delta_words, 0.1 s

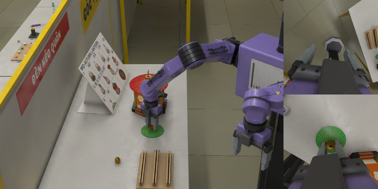R -9 1208 1612, 0 100 0, -83 0 57, 30. L 305 912 1027, 0 100 0, -69 0 73, 94. Base. Camera 1239, -3 54 84, 100 5 0

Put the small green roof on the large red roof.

R up 11 close 5 L right 0 B500500500
